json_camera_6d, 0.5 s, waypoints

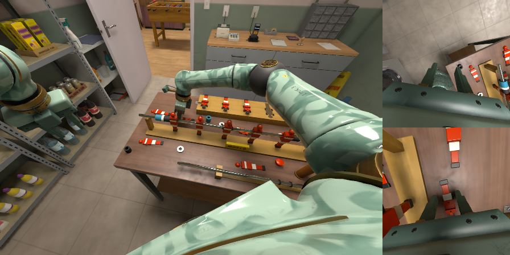R -62 -63 676, -18 60 78, 12 -77 62, 43. L -375 5 394, -13 51 85, 74 -52 42, 42. Base. Head -23 50. Camera 520, 0 -64 -77
{"right": {"position": [-0.062, -0.063, 0.676], "rotation": [-0.976, -0.205, -0.070, 0.118, -0.773, 0.624], "gripper": 0.043}, "left": {"position": [-0.375, 0.005, 0.394], "rotation": [-0.655, -0.689, 0.311, 0.744, -0.517, 0.423], "gripper": 0.042}, "base": [0.000, 0.000, 0.000], "head": [-0.401, 0.880]}

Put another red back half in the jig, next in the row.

{"right": {"position": [-0.063, -0.049, 0.693], "rotation": [-0.976, -0.206, -0.071, 0.118, -0.773, 0.623], "gripper": 0.043}, "left": {"position": [-0.374, 0.005, 0.394], "rotation": [-0.650, -0.690, 0.319, 0.750, -0.513, 0.418], "gripper": 0.043}, "base": [0.000, 0.000, 0.001], "head": [-0.401, 0.880]}
